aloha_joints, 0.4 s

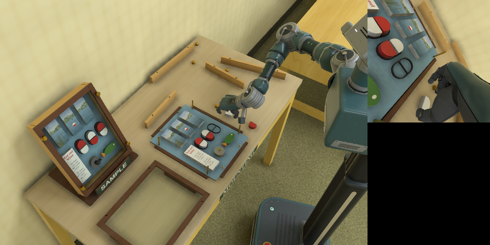R joints 63 53 -102 119 18 -82 84, 457 -200 65, -3 -28 -96, 99 -11 0, 38, tips 15 10 124, 15 83 125, 6 44 74, -10 40 66, -21 39 59. Torso joints 775. Base. Camera 374 899 1326, 16 -61 -77, -97 -26 0
[1.102, 0.932, -1.772, 2.085, 0.317, -1.423, 1.470, 0.40, 0.015, 0.010, 0.124, 0.015, 0.083, 0.125, 0.006, 0.044, 0.074, -0.010, 0.040, 0.066, -0.021, 0.039, 0.059, 0.775, 0.000, 0.000, 0.000]

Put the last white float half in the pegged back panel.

[1.077, 1.007, -1.806, 2.025, 0.261, -1.327, 1.421, 0.40, 0.015, 0.009, 0.124, 0.015, 0.082, 0.125, 0.006, 0.043, 0.074, -0.010, 0.040, 0.066, -0.021, 0.039, 0.059, 0.775, 0.000, 0.000, 0.000]
